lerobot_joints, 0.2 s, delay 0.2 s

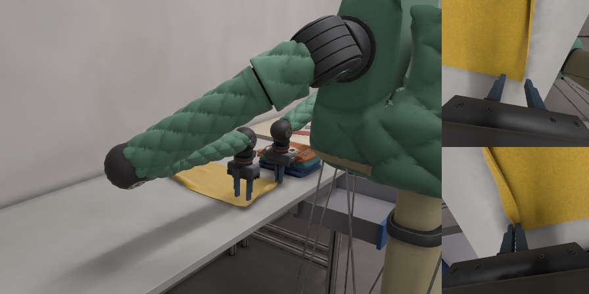R joints 65 59 -109 126 53 -67 -13, 481 -254 822, 0 0 -100, 100 0 0, 4. L joints 54 34 -94 124 51 -87 2, 466 11 850, 0 0 -100, -100 -1 0, 40. Torso joints 840. Base. Camera -353 1113 1473, 61 -73 -31, -77 -64 0
{"right_j1.pos": 64.9, "right_j2.pos": 58.8, "right_j3.pos": -109.0, "right_j4.pos": 126.3, "right_j5.pos": 52.7, "right_j6.pos": -67.4, "right_j7.pos": -12.5, "right_grip.pos": 4, "left_j1.pos": 53.7, "left_j2.pos": 33.6, "left_j3.pos": -94.1, "left_j4.pos": 123.7, "left_j5.pos": 50.9, "left_j6.pos": -87.0, "left_j7.pos": 2.4, "left_grip.pos": 37, "t1.pos": 839.8, "forward.pos": 0.0, "left.pos": 0.0, "turn_left.pos": 0.0}

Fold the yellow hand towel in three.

{"right_j1.pos": 64.8, "right_j2.pos": 58.8, "right_j3.pos": -109.0, "right_j4.pos": 126.2, "right_j5.pos": 52.7, "right_j6.pos": -67.4, "right_j7.pos": -12.4, "right_grip.pos": 4, "left_j1.pos": 52.5, "left_j2.pos": 33.0, "left_j3.pos": -94.8, "left_j4.pos": 120.6, "left_j5.pos": 50.0, "left_j6.pos": -85.1, "left_j7.pos": 0.5, "left_grip.pos": 37, "t1.pos": 839.5, "forward.pos": 0.0, "left.pos": 0.0, "turn_left.pos": 0.0}
